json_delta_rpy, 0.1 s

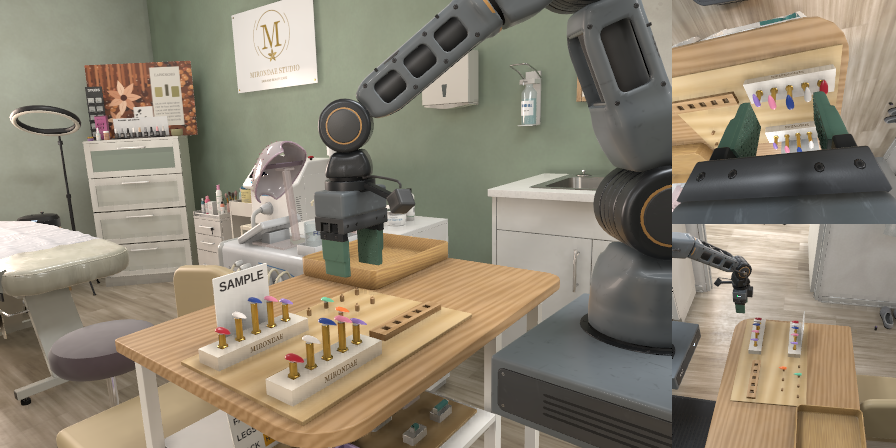R 366 239 200, -1 0 -100, -6 100 0, 60. Base. Camera -126 741 391, 71 -68 -19, -70 -71 -5

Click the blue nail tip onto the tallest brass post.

{"done": true}
